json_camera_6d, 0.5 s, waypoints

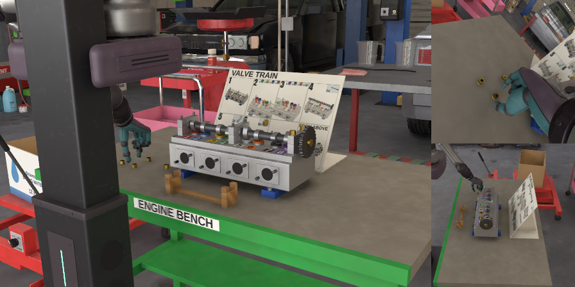R -253 37 1596, 3 96 27, 45 -25 86, 22, tips 15 21 124, 15 73 125, 7 43 74, -10 41 66, -22 39 59. Base. Camera 499, -3 -96 -27
{"arm": {"position": [-0.253, 0.037, 1.596], "rotation": [-0.893, -0.097, 0.439, 0.449, -0.255, 0.857], "gripper": 0.022, "thumb": [0.015, 0.021, 0.124], "index": [0.015, 0.073, 0.125], "middle": [0.007, 0.043, 0.074], "ring": [-0.010, 0.041, 0.066], "little": [-0.022, 0.039, 0.059]}, "base": [0.000, 0.000, 0.000]}

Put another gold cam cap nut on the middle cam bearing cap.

{"arm": {"position": [-0.252, 0.051, 1.600], "rotation": [-0.874, -0.105, 0.475, 0.485, -0.250, 0.838], "gripper": 0.016, "thumb": [0.015, 0.026, 0.124], "index": [0.015, 0.069, 0.125], "middle": [0.007, 0.043, 0.074], "ring": [-0.010, 0.041, 0.067], "little": [-0.021, 0.039, 0.059]}, "base": [0.000, 0.000, 0.000]}
